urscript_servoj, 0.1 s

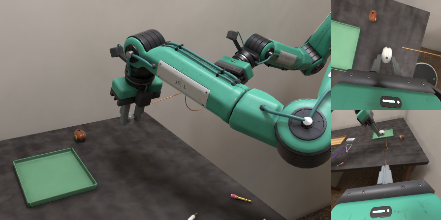R joints 27 19 -59 113 -161 48 16, 516 108 127, 52 71 -47, 81 -59 1, 0. L joints 31 39 -22 92 54 -85 164, 660 346 110, 31 -23 -92, -59 -81 0, 27. Torso joints 724. Camera 270 1135 487, 33 -87 -38, -94 -35 0
servoj([0.4777, 0.3336, -1.0334, 1.9695, -2.8088, 0.8390, 0.2867]) # right
rq_move(255) # right
servoj([0.5495, 0.6890, -0.3906, 1.6081, 0.9374, -1.4893, 2.8629]) # left
rq_move(192) # left
set_torso([0.724])

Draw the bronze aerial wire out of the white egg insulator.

servoj([0.4786, 0.3322, -1.0336, 1.9676, -2.8086, 0.8387, 0.2864]) # right
servoj([0.5502, 0.6889, -0.3904, 1.6058, 0.9377, -1.4884, 2.8611]) # left
rq_move(214) # left
